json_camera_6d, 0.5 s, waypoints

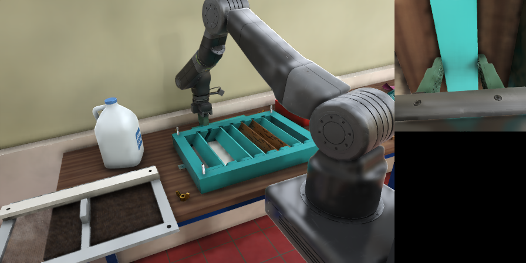R 29 -21 1191, 9 89 45, 35 40 -85, 47. Base. Camera 533, -9 -89 -45
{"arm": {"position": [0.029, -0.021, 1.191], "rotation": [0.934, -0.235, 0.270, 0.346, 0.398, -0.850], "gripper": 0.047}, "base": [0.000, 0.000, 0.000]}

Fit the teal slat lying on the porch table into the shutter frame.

{"arm": {"position": [0.025, -0.056, 1.173], "rotation": [0.937, -0.231, 0.263, 0.337, 0.396, -0.854], "gripper": 0.038}, "base": [0.000, 0.000, 0.001]}
